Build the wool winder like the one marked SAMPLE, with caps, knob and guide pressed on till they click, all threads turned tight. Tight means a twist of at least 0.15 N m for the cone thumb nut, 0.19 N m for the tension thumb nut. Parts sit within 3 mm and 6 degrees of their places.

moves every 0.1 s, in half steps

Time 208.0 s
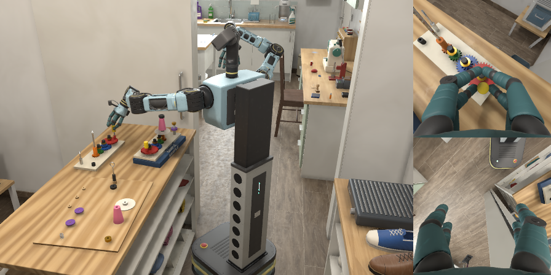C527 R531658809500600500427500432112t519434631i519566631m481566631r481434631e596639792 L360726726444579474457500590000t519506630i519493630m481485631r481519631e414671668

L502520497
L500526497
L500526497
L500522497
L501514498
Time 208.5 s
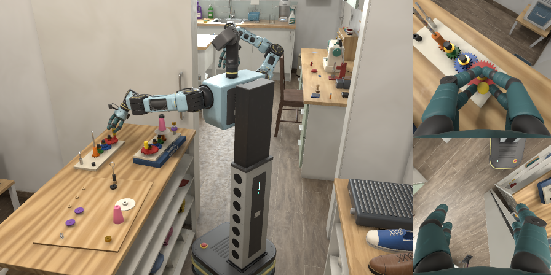C527 R531658809500600500426500432112t519434631i519566631m481566631r481434631e596639792 L360731726445579474457500590000t519506630i519493630m481485631r481519631e415673669

hold
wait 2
Li500504499
hold
hold
L498500503
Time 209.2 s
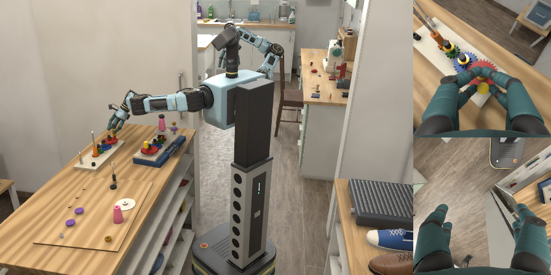C527 R531658809500600500426500432112t519434631i519566631m481566631r481434631e596639792 L360731726445579474457500590000t519506630i519493631m481485631r481519631e415673669

L491500508
L482500514
L475500517
L474500515
L477500511
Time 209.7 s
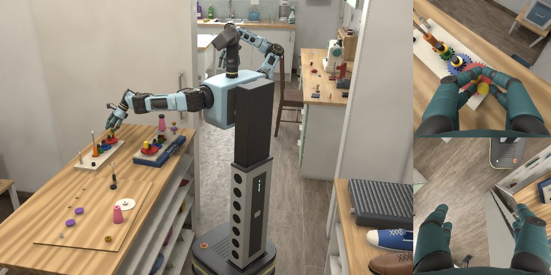C527 R531658809500600500426500432112t519434631i519566631m481566631r481434631e596639792 L356731730445579474457500590000t519506630i519493631m481485631r481519631e416673674

hold
hold
hold
Li500503498
L500500497
